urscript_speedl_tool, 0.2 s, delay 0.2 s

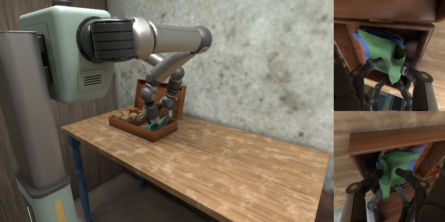R -89 442 1084, 2 87 49, -79 -29 54, 24, tips 0 -22 145, 23 102 129, 0 20 147, -23 102 130. L -38 439 1150, -34 93 9, 68 31 -67, 24, tips 0 22 145, 23 -102 130, 0 -20 147, -23 -97 134. Base. Camera 520, -1 32 95, 100 2 0

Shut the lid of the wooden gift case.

speedl(in_tool([-0.003, -0.022, -0.010, 0.11, 0.01, -0.01]), a=5) # right
rq_move(206) # right
set_thumb([0.000, 0.000, 0.000]) # right
set_index([0.000, 0.000, 0.000]) # right
set_middle([0.000, 0.000, 0.000]) # right
set_ring([0.000, 0.000, 0.000]) # right
speedl(in_tool([-0.001, 0.025, -0.014, -0.14, 0.00, 0.00]), a=5) # left
rq_move(205) # left
set_thumb([0.000, 0.000, 0.000]) # left
set_index([0.000, 0.000, 0.000]) # left
set_middle([0.000, 0.000, 0.000]) # left
set_ring([0.000, 0.000, 0.000]) # left
set_base([0.000, 0.000, 0.00])
